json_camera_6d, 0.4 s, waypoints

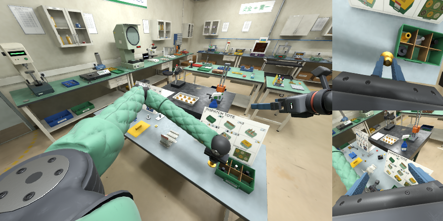R 401 -27 438, -19 -3 98, 97 -18 18, 110. L 281 292 657, 19 64 74, 79 35 -50, 22. Base. Camera 758, -1 -82 -57
{"right": {"position": [0.401, -0.027, 0.438], "rotation": [-0.172, -0.983, -0.060, 0.967, -0.180, 0.181], "gripper": 0.110}, "left": {"position": [0.281, 0.292, 0.657], "rotation": [0.578, -0.684, 0.445, 0.794, 0.347, -0.498], "gripper": 0.022}, "base": [0.000, 0.000, 0.000]}

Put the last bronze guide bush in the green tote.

{"right": {"position": [0.403, -0.026, 0.437], "rotation": [-0.172, -0.983, -0.061, 0.967, -0.181, 0.181], "gripper": 0.110}, "left": {"position": [0.413, 0.330, 0.624], "rotation": [0.611, -0.674, 0.416, 0.765, 0.367, -0.529], "gripper": 0.000}, "base": [0.000, 0.000, 0.000]}
